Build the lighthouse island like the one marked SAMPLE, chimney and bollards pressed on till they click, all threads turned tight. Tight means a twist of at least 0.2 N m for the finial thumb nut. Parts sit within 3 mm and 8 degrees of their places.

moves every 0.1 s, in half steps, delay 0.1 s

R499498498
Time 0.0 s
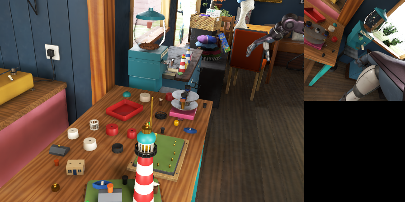C526 R633589568500600500423500564081t513490603i518589604m503590605r489590602l476588586e711555525

Rm500499500
Ri498500500m500484499r500491501l500498501
Ri496500500m500463488r500464495l502480506
Ri496500500m501453468r502447473l505455497
Ri497500500m502465463r502457456l506449473
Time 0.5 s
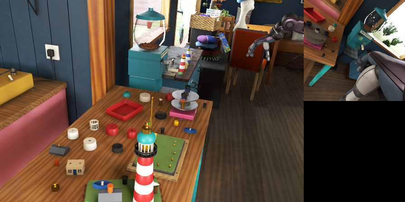C526 R633589568500600500423500564068t513490603i514589604m504552592r489553596l478565591e711555525

Rm501485473l503468461
Rm501496489l502490471
Rm500499495l500500486
Rt500501500i500499500m500500496r500501496
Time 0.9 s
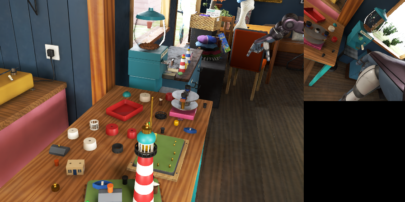C526 R633589568500600500423500564061t513489603i513589604m505537566r491533559l482532554e711555525

R493508498498502501500t500505501i500496501m500500497r500501496
R489518498495508504500t500508501i500492501
R478542497491514510500t500511502i500489502l501501499
R469570496486522515500t501525502i501475502m500500498r500500498l501501498
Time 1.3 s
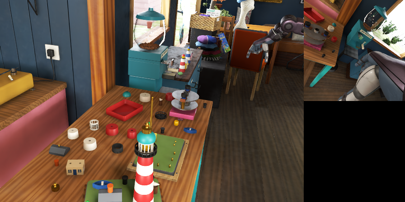C526 R632591568498600498425500566051t513496604i513582605m505537562r491534556l482532551e711555525

R462590494483526519500t500509501i500491501m500500499r500500499l500500499
R459596493484530520500t500516499i500485499m500500498r500500498l500500498
R461586492486526520500t499488498i499513498m500500501r500500501l500500501
R470566492489522517500
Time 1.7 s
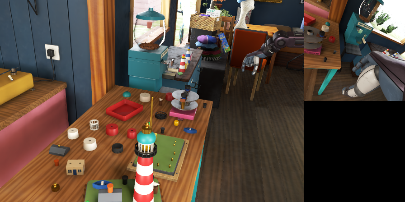C526 R623611566482598487440500580026t513512605i513566606m505537561r491534554l482533549e706557528

R480540492493514511500
R492518494
Ri500502500
hold
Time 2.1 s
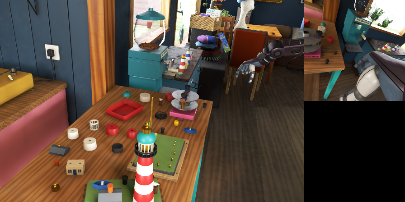C526 R620616566477596485445500584047t512499604i512580605m505537562r491534555l482533550e705558529

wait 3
R497498499
R497498497
hold
hold
R499498498
B502498503
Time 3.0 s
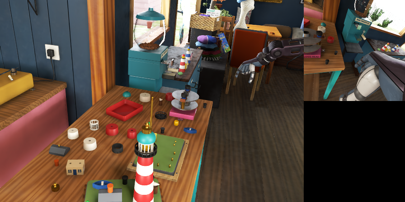C526 R620616565477596485445500584047t512499604i512580605m505537562r491534555l482533550e704558529

B507492511
B513483523
B520475534
B527467544
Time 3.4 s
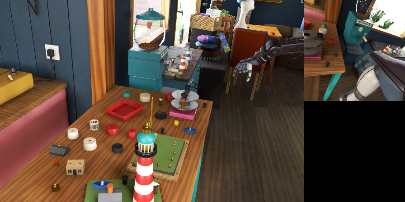C526 R615615568477596485442499582047t512499604i512580605m505537562r491534555l482533550e701558535

B532462552
B536457560
B540454566
B543451570
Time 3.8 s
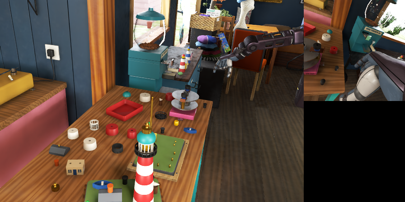C526 R593616582480596481430500572047t512499604i512580605m505537562r491534555l482533550e682558562

B543450570
B543450570
B543451570
B540454565
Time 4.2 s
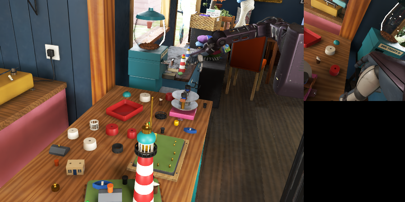C526 R557616594485596478417500555047t512499604i512580605m505537562r491534555l482533550e649558594

B536458559
B531463551
B525469543
B519476533
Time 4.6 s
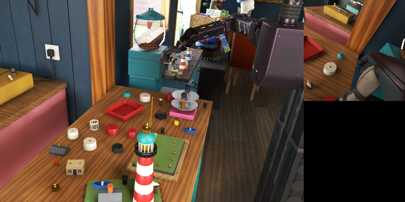C526 R525616599489596475408500539047t512499604i512580605m505537562r491534555l482533550e616558615

B513484522
B506493510
hold
hold
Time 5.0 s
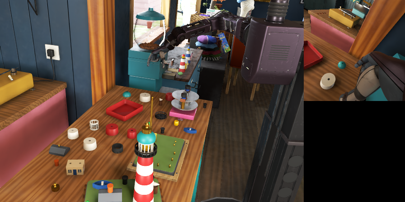C526 R512617599491596474405500532047t512499604i512580605m505537562r491534555l482533550e602558621

hold
hold
hold
hold
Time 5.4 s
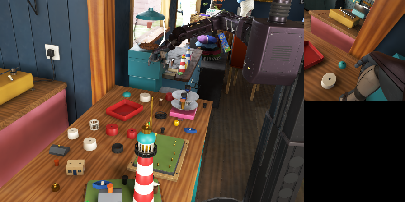C526 R513616598491596474405499532047t512499604i512580605m505537562r491534555l482533550e602558621

hold
hold
R501506497e500506500
R499520498e500522500
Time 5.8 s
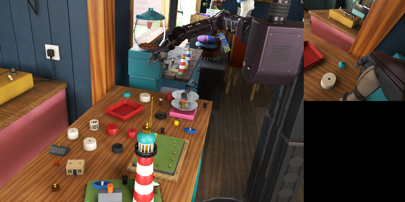C526 R513616598491596474405499532047t512499604i512580605m505537562r491534555l482533550e602558621

R499536498e500538500
R499544498e502546499
R501540497e502542499
R501526497e502530499
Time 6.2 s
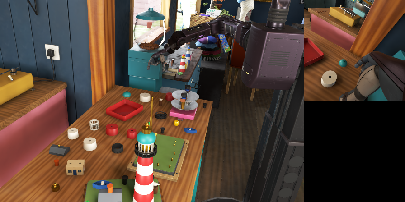C526 R513622598491596474405500532047t512499604i512580605m505537562r491534555l482533550e602564621

hold
hold
hold
hold
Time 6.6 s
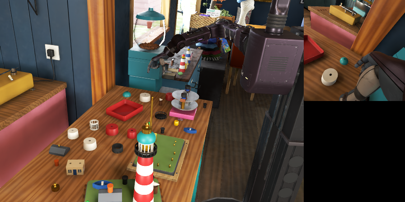C526 R513626598491596474405500532047t512499604i512580605m505537562r491534555l482533550e602568621

hold
R497514492496504501500
R494528487492508503500
R487548481487514505500
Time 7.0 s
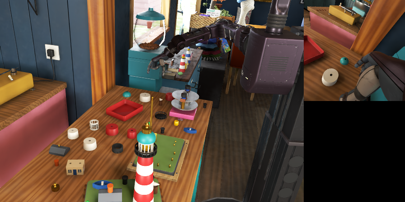C526 R513627598490596473406500534047t512499604i512580605m505537562r491534555l482533550e602568621

R481562475484518508500
R478570472482520508500
R476566472482520508500
R479556477486518507500
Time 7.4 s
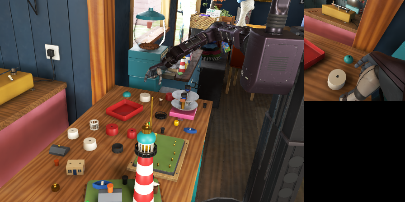C526 R508640593482592464411500545047t512499604i512580605m505537562r491534555l482533550e596571620

R484540484490514508500
R492522490
hold
hold
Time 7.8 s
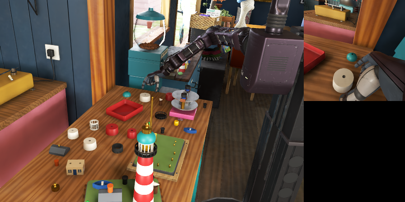C526 R505647590475588460415499552047t512499604i512580605m505537562r491534555l482533550e591576618

hold
R505496496
R509494495
R509494495
hold
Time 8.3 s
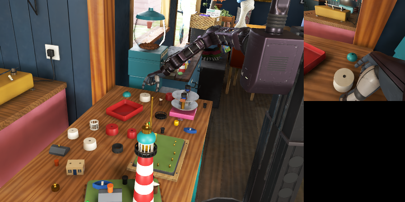C526 R506646590475588460415499552047t512499604i512580605m505537562r491534555l482533550e592576618

hold
hold
R489512498
R476526498
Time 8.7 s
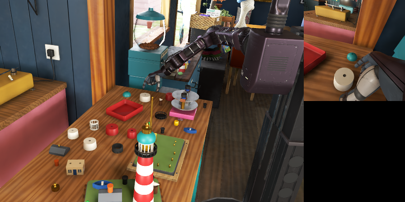C526 R507646590475588460415499552047t512499604i512580605m505537562r491534555l482533550e592576619

R472536493e461516486
R475538490
R482536485
R490532484t500507500i500494500
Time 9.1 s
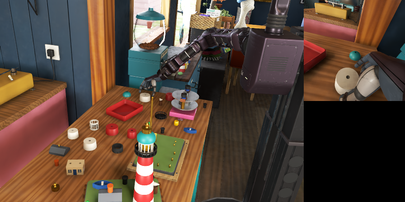C526 R501654588475588460414500552047t512499604i512580605m505537562r491534555l482533550e585580615

R496520489500502500500t500503501i500498501
Rt500508501i500493501m500500499r500500499l500500499
Rt500504500i500496500m500500501r501500500l501500500
R501498497500498500500t500502499i500492499r500500501
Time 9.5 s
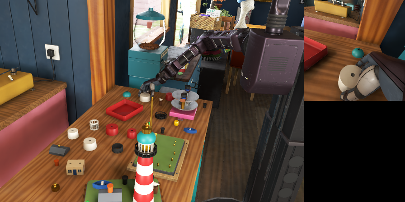C526 R500657587475588460415500553038t512505605i512575606m505537562r491534555l482533550e583582614

Rt500498499i500504499m500500501r500500501
Rt500503500i500499500m500500499r500500499
Rt501510501i501493501m500500497r500500497l500500498
Rt501518499i501483499
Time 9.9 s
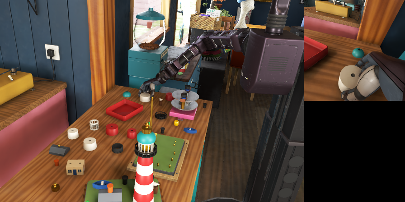C526 R500657587476588460414500552035t512507605i513573606m505537561r492534555l483533549e583582614

Rm500500497r500500497l500500498
Rm500500497l500500498
R501488497r500500498
R501468496m500500497r500500498l501500498
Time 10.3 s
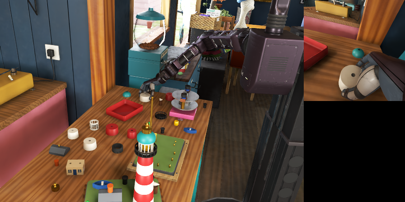C526 R500657587476588460414500552034t512508605i512572605m505537558r492534552l482533547e583582614

R500450477500498500500r500500498
R501440447499492498500
R501436417499488498500m500500498r500500498l500500498
R499436401499486498500
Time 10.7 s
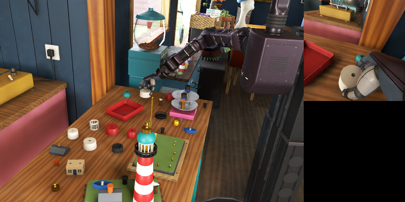C526 R500645578478588459412501548033t512508605i512572605m505537555r492534550l483533545e583578615

R499440394499484498500
R499440394499484498500m500501498r500501499l500501499e464480487
R501438392497484499500
R501438394499484498500
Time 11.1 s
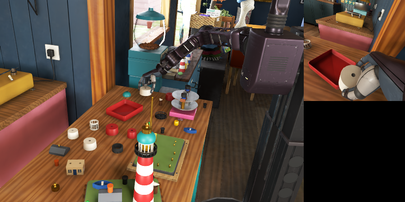C526 R501633557483588456408502539034t512508605i512572605m505537553r492534548l482534543e576574612

R501438394499484498500
R499436394500484500500r499501499l500501499
R500436396500486500500e443476463
R500434396500486500500e441472457
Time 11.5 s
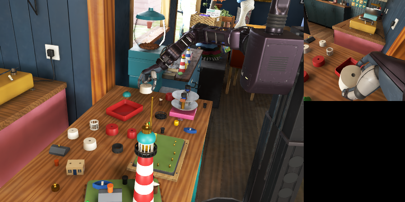C526 R501622539488588455405502530034t512508605i512572605m505538553r492535548l482535543e568573608

R502434396500486500500e437466448
R502436396500486500500
R502436396500488500500
R504434395498488501500
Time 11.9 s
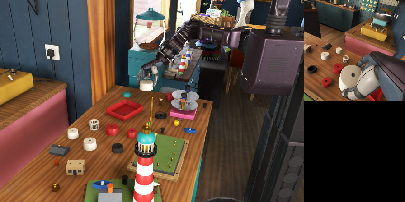C526 R501610518493589454402503521034t512508605i512572605m505538553r491535547l482535543e556566598

R504436395498488501500e450460429
R506438394500488500500
R505440392501488502500
R506444390501490502500
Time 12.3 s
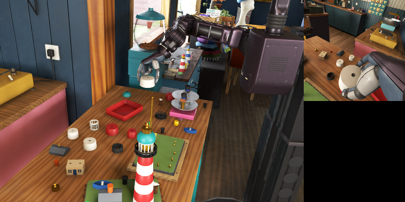C526 R502596495497588453401502512034t512508605i512572605m505538553r491535547l482535543e543557579

R507448387499490503500
R511454384499490503500e473464404
R512464383499492503500e484446398
R514476383501494502500e489456396
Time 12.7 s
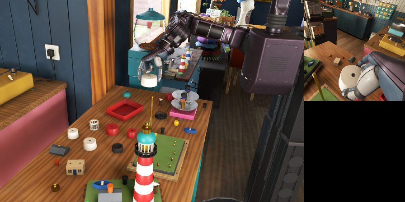C526 R503587472499588453400501505034t512508605i512572605m505538553r491535547l482535543e538549559

R516490395501496502500e493478401
R514500413499496503500
R510504444499498503500
R506502475
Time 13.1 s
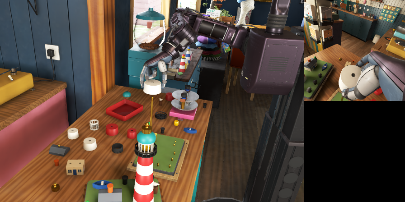C526 R506586454499588453400500503034t512508605i512572605m505538553r491535547l482535543e537547543

R502500495
hold
hold
hold
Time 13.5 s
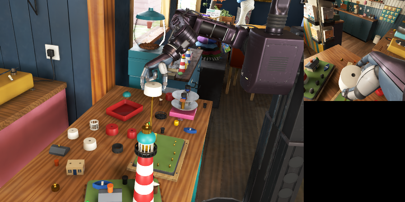C526 R506586454499588453400500503034t512508605i512572605m505538553r491535547l482535543e537547542

hold
R504500499
R504500501
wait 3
R502504499
R502508499
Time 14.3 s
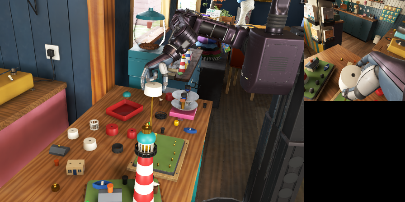C526 R506586454499588453400500503034t512508605i512572605m505538553r491535547l482535543e537547542

R502512499
R502514499
R502514499
R502516499
